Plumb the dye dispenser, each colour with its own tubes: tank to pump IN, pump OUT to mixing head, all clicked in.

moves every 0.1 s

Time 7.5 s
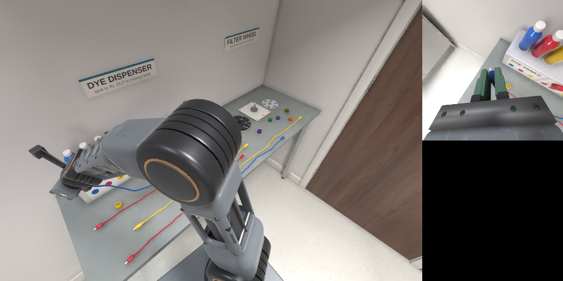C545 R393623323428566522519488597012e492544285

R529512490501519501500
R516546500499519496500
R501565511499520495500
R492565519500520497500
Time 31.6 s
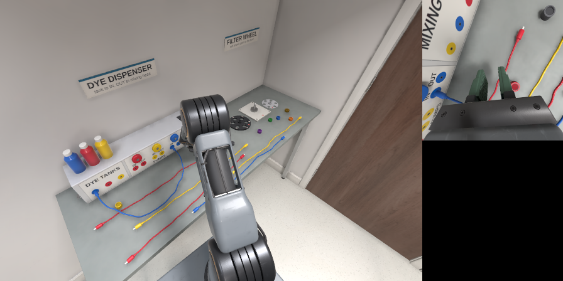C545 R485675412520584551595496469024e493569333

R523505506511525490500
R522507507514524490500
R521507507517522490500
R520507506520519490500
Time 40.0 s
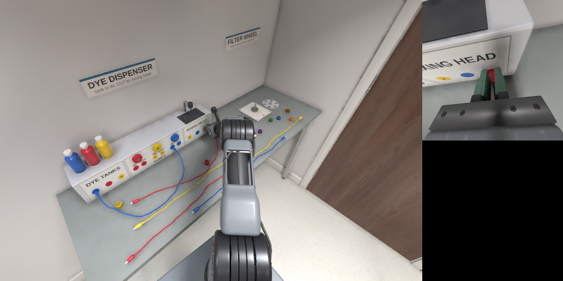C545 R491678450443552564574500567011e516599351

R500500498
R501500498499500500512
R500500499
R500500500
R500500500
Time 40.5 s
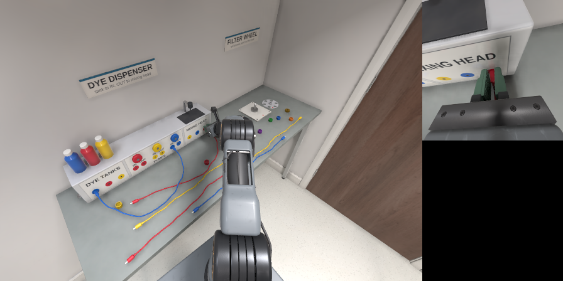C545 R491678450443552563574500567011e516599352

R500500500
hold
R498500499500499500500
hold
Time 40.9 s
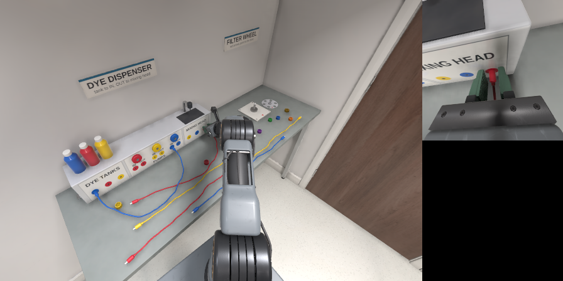C545 R490678450443552563574501567023e516599352

R499500500
R499500500
R499500500
hold
R501498498
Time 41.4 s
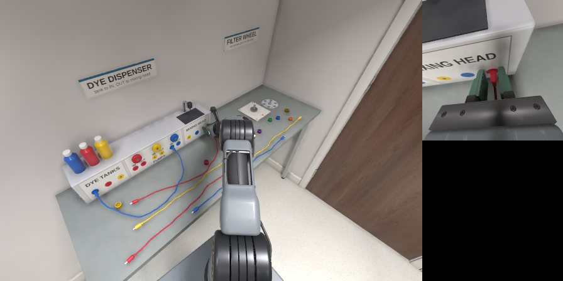C545 R490678450442552563574501567023e516599352

R507491486500499499500
R510484472499497499500
R499484455497491498500
R481490445496486497500
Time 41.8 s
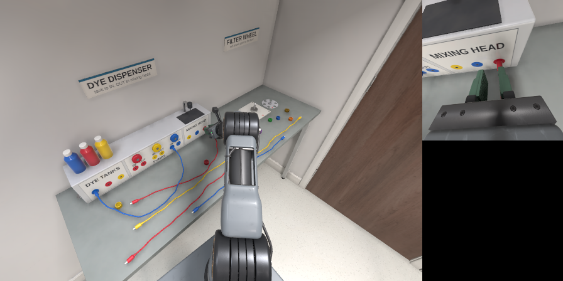C545 R492673442441553561572500570023e517588348

R465496441496481497500
R458499442497478497500
R454502442497476498500
R454502442498476499500
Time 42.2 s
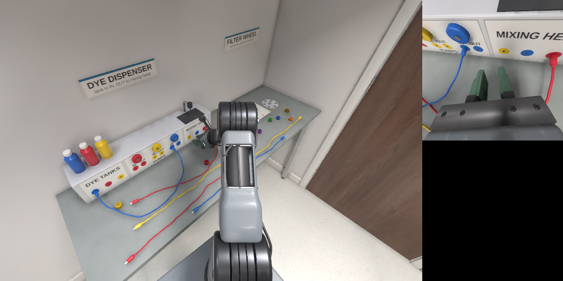C545 R478671418430558541551501586023e512577342

R454501441499476499500
R455501442499475500500
R455500443499474501500
R456501442500473501500
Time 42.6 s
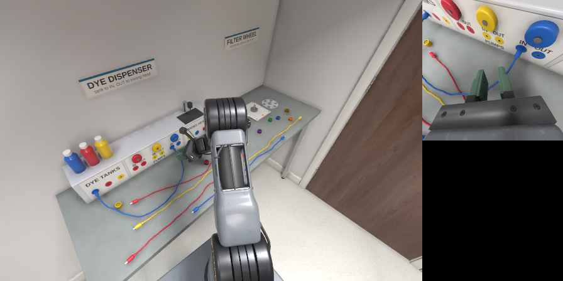C545 R460672395421559514519502598023e504572338

R456500442501472502500
R456502441501472502500
R457507443501472503500
R460512445500472503500
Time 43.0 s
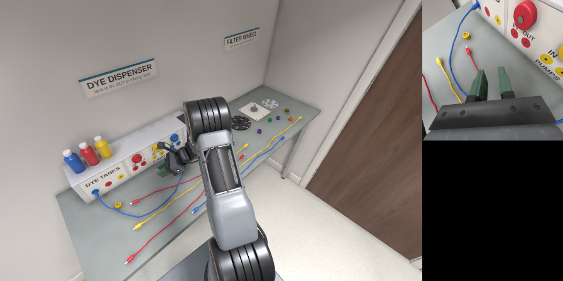C545 R439673368420557480475500597023e493572335

R468516455499476503500
R476517466499481502500
R487512481499489501500
hold
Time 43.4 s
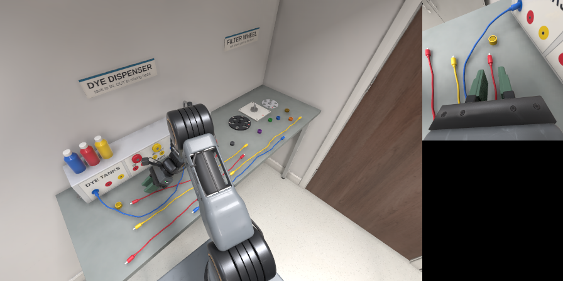C545 R429679353427554458450500587023e484577336

hold
hold
R490504493
R481509486500499500500
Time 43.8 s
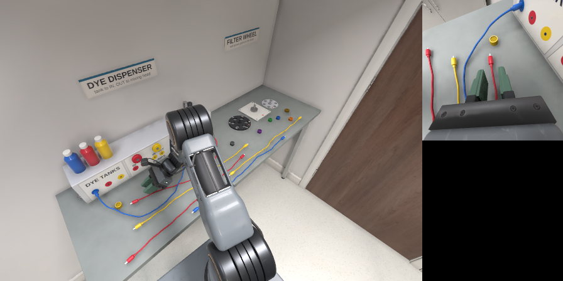C545 R428679352427554458450500587023e483578336

R476514482
R477515484
R484514488
R491512494
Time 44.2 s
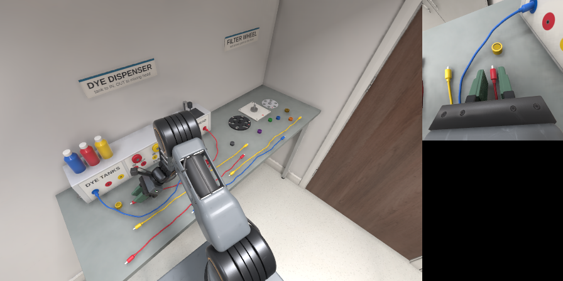C545 R419685346428554457449500586023e476582335

R497507498500500501500
hold
hold
R500501500500500500477
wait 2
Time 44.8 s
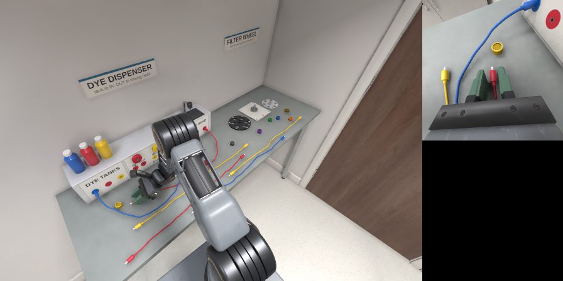C545 R418687346427553457449500586023e475584335

hold
hold
hold
hold
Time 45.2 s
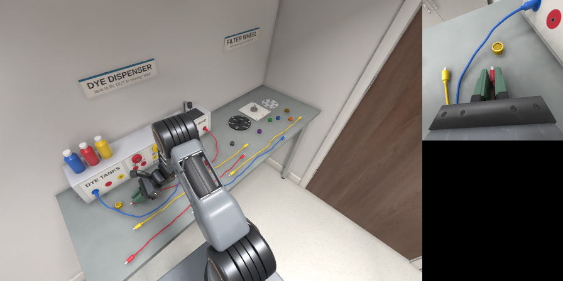C545 R418687345427553457449500586011e475584335

hold
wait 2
R501490505499507500500
R503480510497516500500
R504474514495523501500
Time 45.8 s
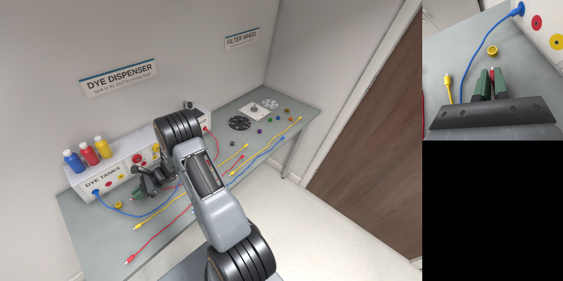C545 R419683347423553464458502591011e477580334

R505476517494527501500
R507480520493529501500
R509483523493530501500
R510488526493530501500
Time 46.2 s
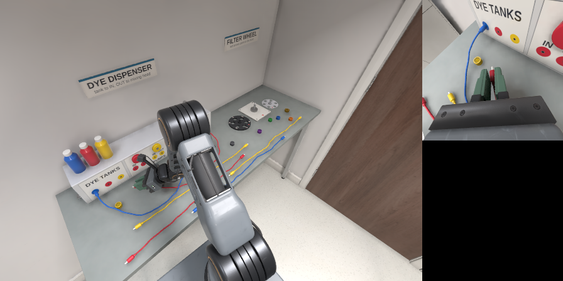C545 R422673357413550497503512599012e482571330

R511493528493530501500
R512497530493530501500
R512500531493530501500
R509503533493530501500
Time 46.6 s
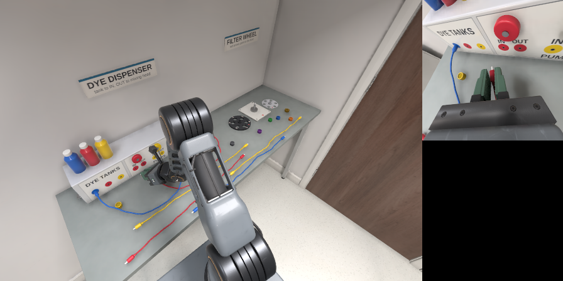C545 R426672368417550524539521590012e484568328

R505507533493529502500
R497511531493526502500
R490513527494522503500
R490509517497513502500
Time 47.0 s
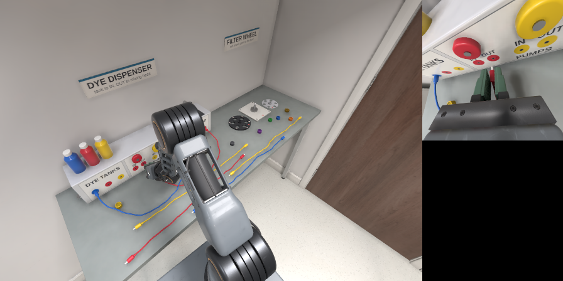C545 R426676380429551549568530567012e479572329

R494504508
hold
hold
hold
hold
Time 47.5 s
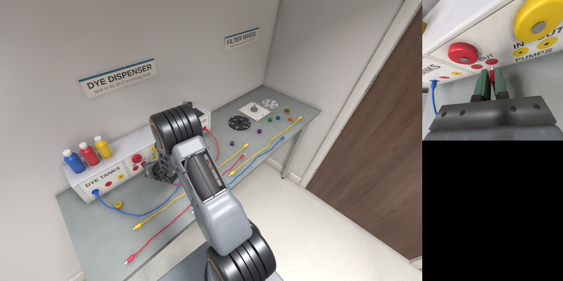C545 R425677382431551551570531564012e478573329

R497500503
R495501506
R495501506
R496500505
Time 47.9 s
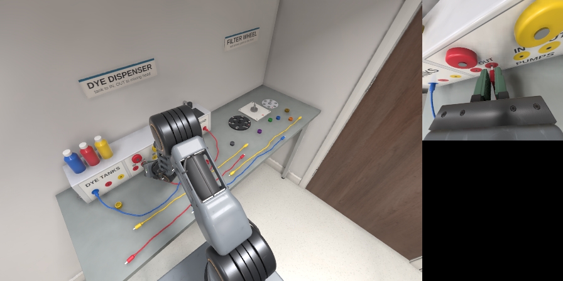C545 R423678384431551551570531564012e477574330

R495498505
R494498506501500501500
R492498508
R491497510502500502500
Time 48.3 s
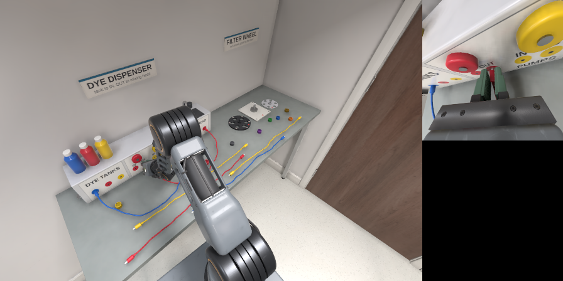C545 R421678386431551551570531564012e476575330

R490497512
R489497513503501503500
R489497512
R488496513
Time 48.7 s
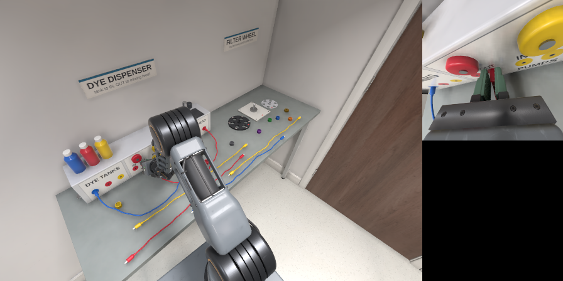C545 R420678387431551551570531564012e475576331

hold
R489497512
R493498507503500502500
R497499502501500501500
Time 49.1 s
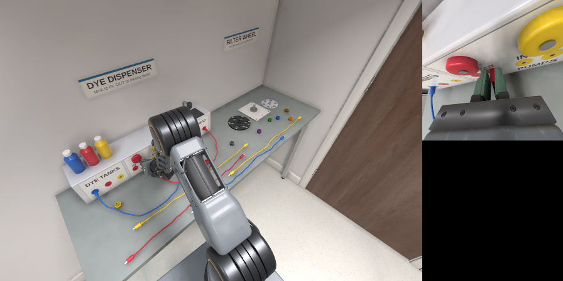C545 R421678387431551551570531564012e476575330

R500500500
R501501498500500500500
R501501498
R501501499
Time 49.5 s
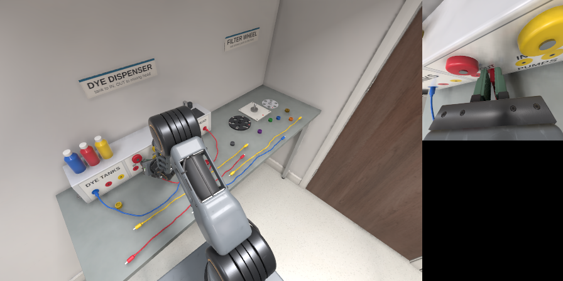C545 R421678386431551551570531564012e476575330

hold
R501501498
R501501498499499500512
R500501499
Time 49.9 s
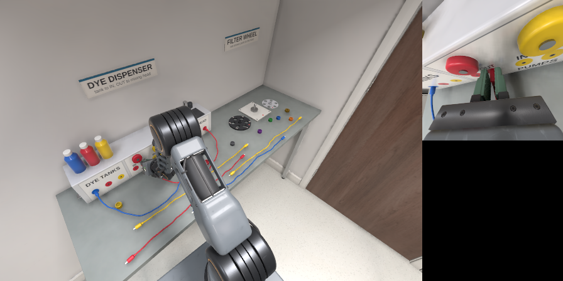C545 R421678386430551551570531564012e477575330

R500501500
R499501500500500499500
hold
hold
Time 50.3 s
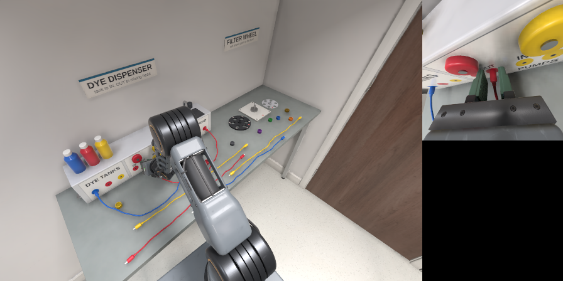C545 R421678386431552551570531564024e476575330

hold
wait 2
R509493489501498500500
R517486477502494499500
R518484469505486496500
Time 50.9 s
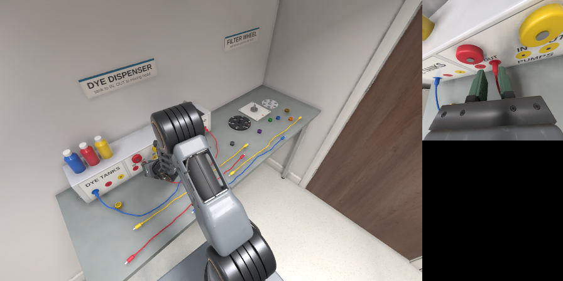C545 R425674380429551548566529569024e479572328

R514489466507477495500
R512494464508472495500
R511496461508471495500
R509498461507471496500
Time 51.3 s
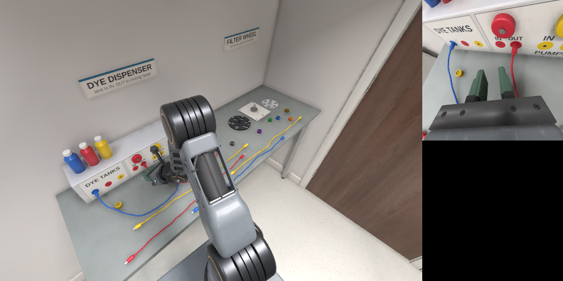C545 R430671365418553524537516592024e485566326

R507500461507470497500
R507502462506470498500
R508503462506469499500
R508505462505469499500
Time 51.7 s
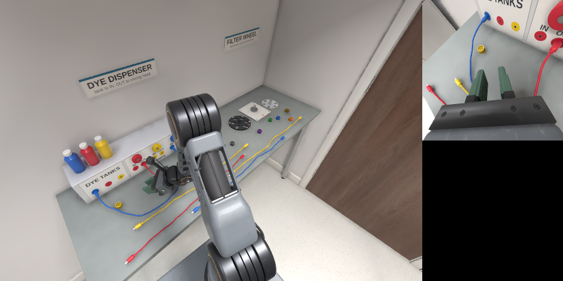C545 R433672351416554497501508600024e488565327

R508507464504470499500
R508509466504470500500
R508511468503469500500
R508513470503469500500
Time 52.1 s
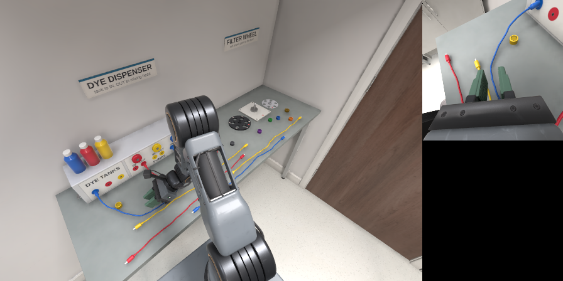C545 R436676335426555461454502589024e487567329

R507513473502472500500
R505509484501483500500
R502503494500493500500
R501500499
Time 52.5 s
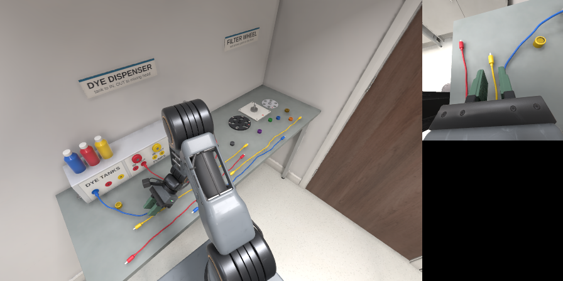C545 R438678330436555447436500577024e484571330

hold
R498501499
R491504492
R483509484
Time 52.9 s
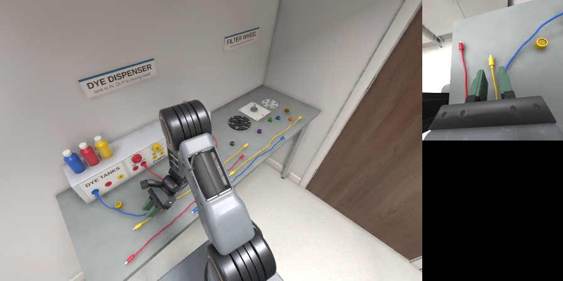C545 R436680327436555447436500577024e483571330

R479513480500499500500
R480516480
R486515486
R493512492
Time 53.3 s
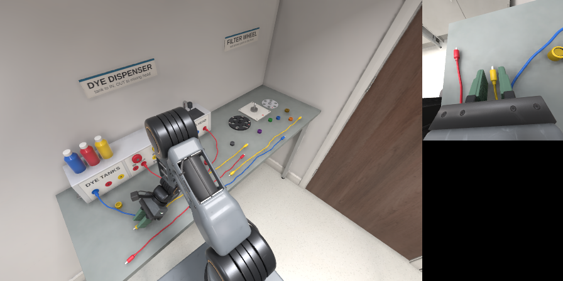C545 R429685321436555446436501577024e475575329

R497506498
R499502500
hold
R499501500501500500476
hold
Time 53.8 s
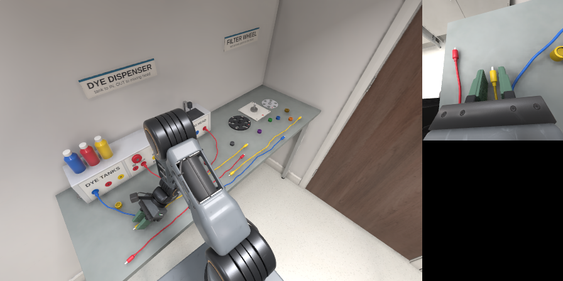C545 R428686320436556446436500577024e474577329

hold
hold
R499501501500500501500
hold
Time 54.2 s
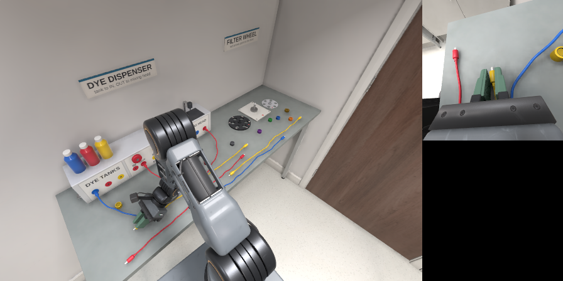C545 R429686320436555446436501577012e474577329

hold
hold
R498494504502501493500
R497486508505502486500
R496482510508505480500
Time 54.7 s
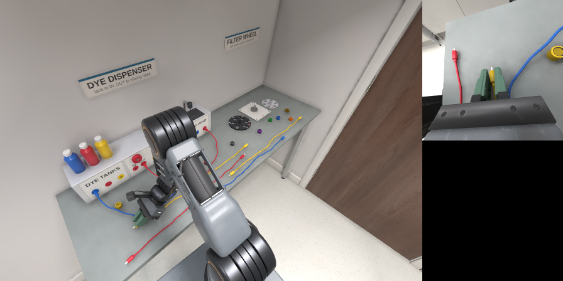C545 R428684321441562448437504577011e474572325

R496484511510509478500
R495486514512512478500
R493487517513515481500
R491489519514518484500
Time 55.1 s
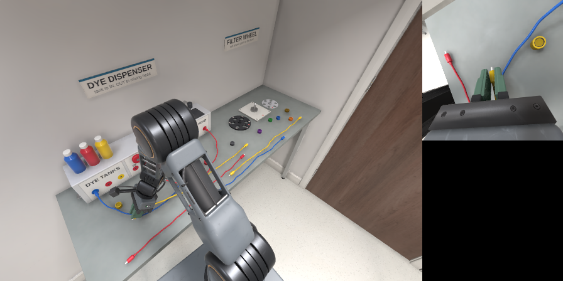C545 R426678327457585469452508587011e476561314

R490491521515521487500
R490493522516523492500
R489495522515524496500
R488496522514524500500
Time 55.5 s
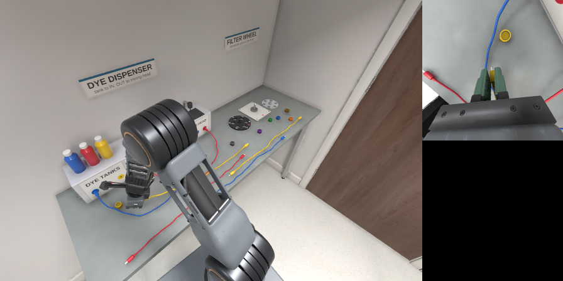C545 R422675336464593501481492598011e476557306

R487497523513524503500
R489499521511522505500
R490500518510520506500
R490500517510520507500
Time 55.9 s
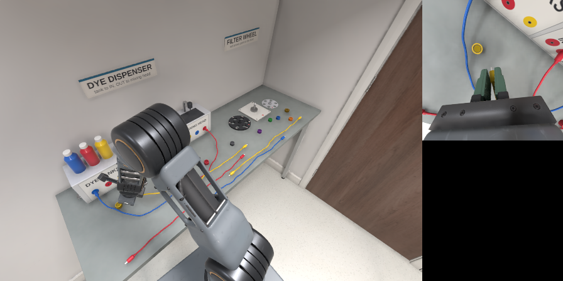C545 R417675345464589528514476596011e472558304

R489499519510521511500
R487500521510521514500
R486501521509520517500
R486502520508519519500
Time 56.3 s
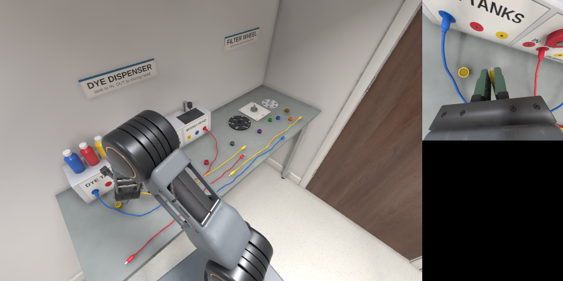C545 R412675352461578548542468585011e467562305

R487503519506517522500
R487504518505514523500
R486506516503511521500
R488506513501508516500
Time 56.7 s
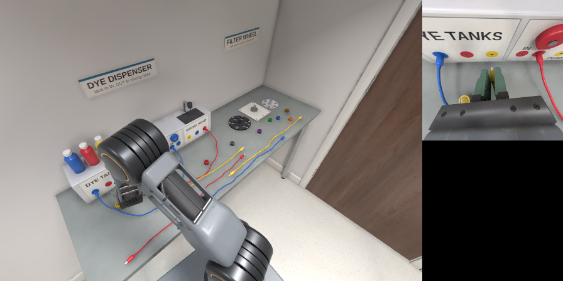C545 R406676361452559565570481569011e461570309

R492503509500504509500
R497501505
hold
hold
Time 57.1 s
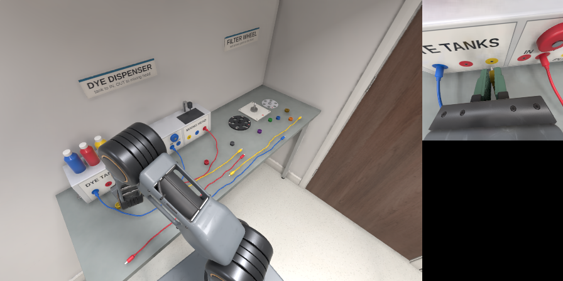C545 R404677363449554567573486567011e459573310

hold
hold
R498500503500501500500
R496500506500502500500
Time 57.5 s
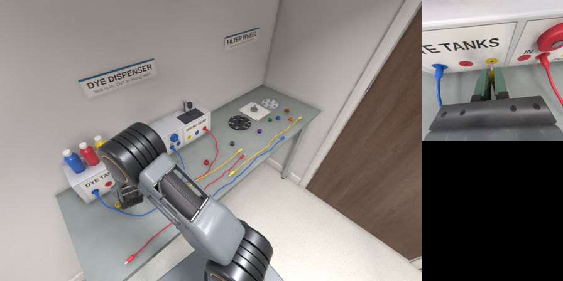C545 R404677364450555567574486566011e459573310

R496500506500502500500
R496500504
R497500503
R497500503
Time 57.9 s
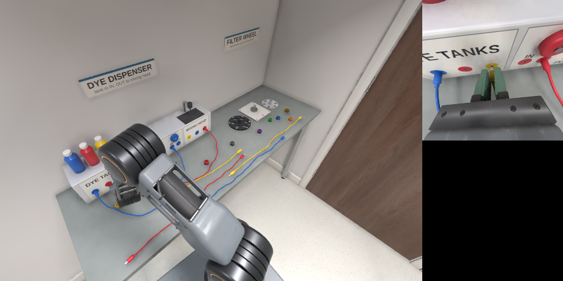C545 R402678366451555568575486565011e459574311

R496499505501500501500
R495498506
R493498508501499501500
R490497510502498502500
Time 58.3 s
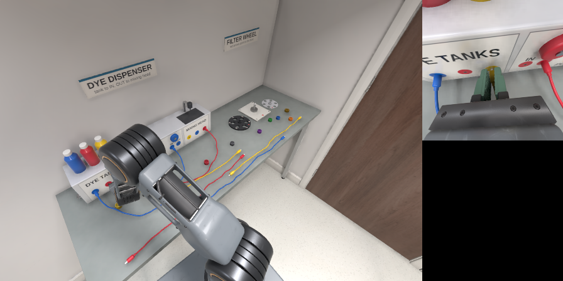C545 R401677367451555568574486565011e458575312

R489497512
R487496513503498503500
R489496512
R488496513
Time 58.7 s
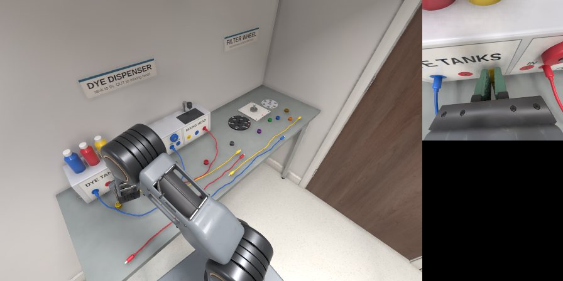C545 R399677368449554567573486567011e458575313

hold
R489496512
R494498507502500502500
R498499503501500501500
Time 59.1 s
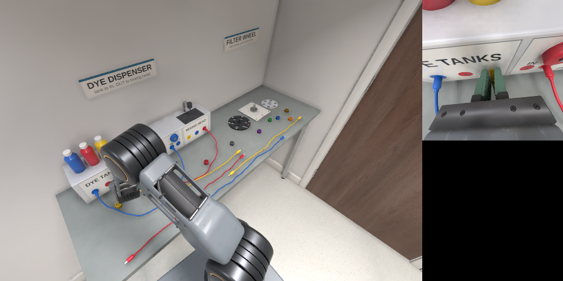C545 R400677368449555566573487567011e458575313

R501500500501500500500
R502500499500500500500
R502501498
R502501499
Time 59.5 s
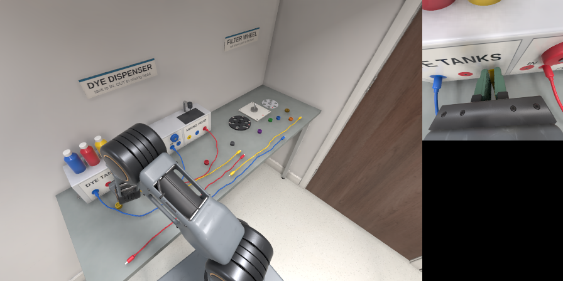C545 R400677367449555566573487567010e459575312

hold
hold
R501501499500500499513
R500501500
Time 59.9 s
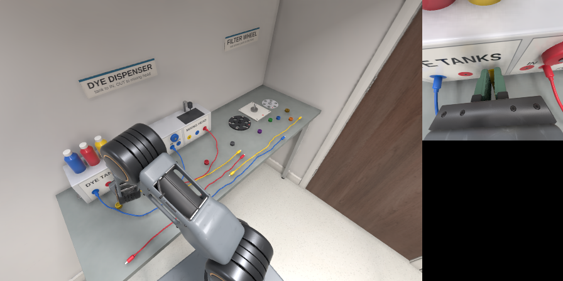C545 R400677368449554567573486567010e459575312

hold
hold
hold
R500499500
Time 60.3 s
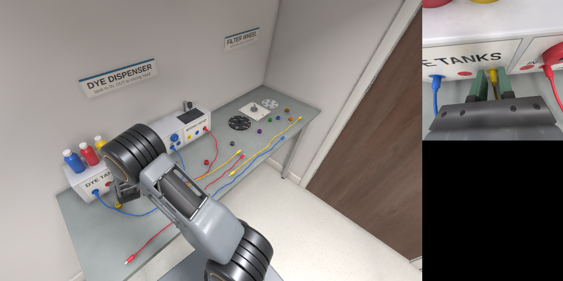C545 R400678368449555567573486567023e459575312

hold
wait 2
R511493492499501500500
R525486485499503500500
R542484490498508500500
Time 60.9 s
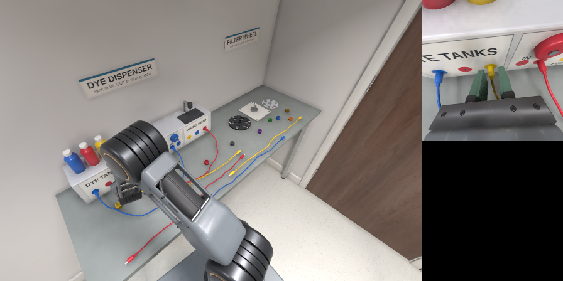C545 R405675365451556567574486566023e461571310

R553489501497513499500
R559495513497517499500
R561498520498520499500
R562500525498522499500
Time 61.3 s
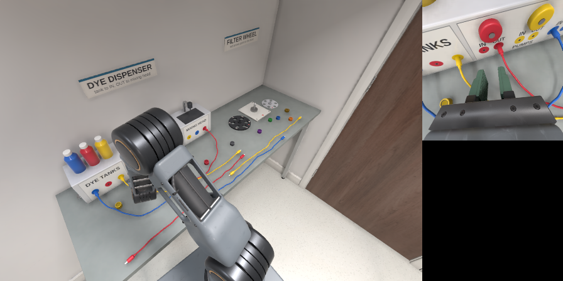C545 R428671368467558574587488548023e470563311

R563501526498522500500
R562501525499523500500
R563501525500524500500
R563500524501524500500
